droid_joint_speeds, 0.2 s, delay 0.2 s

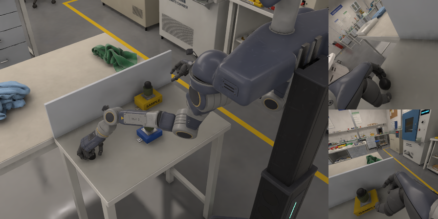R joints 29 17 -45 87 0 -43 74, 604 -104 174, 42 58 -70, 81 -59 0, 29, tips 15 16 124, 15 77 125, 7 44 74, -10 40 66, -22 39 59. L joints -14 33 54 54 -55 -49 51, 546 399 16, 0 0 -100, -42 -91 0, 46, tips 15 -16 124, 24 -77 125, 6 -77 125, -10 -40 66, -21 -39 60. Torso joints 736. Base. Camera -431 804 1119, 59 -49 -64, -64 -77 0

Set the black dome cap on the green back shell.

[0.00, 0.00, 0.00, 0.00, 0.00, 0.00, 0.00, 0.70, 0.000, 0.000, 0.000, 0.000, 0.000, 0.000, 0.000, 0.000, 0.000, 0.000, 0.000, 0.000, 0.000, 0.000, 0.000, 0.00, 0.00, 0.00, 0.00, 0.00, 0.00, 0.00, 0.68, 0.000, -0.008, 0.000, -0.001, 0.025, 0.001, 0.000, 0.018, 0.000, 0.000, 0.000, 0.000, 0.000, 0.000, 0.000, 0.000, 0.000, 0.000, 0.00]
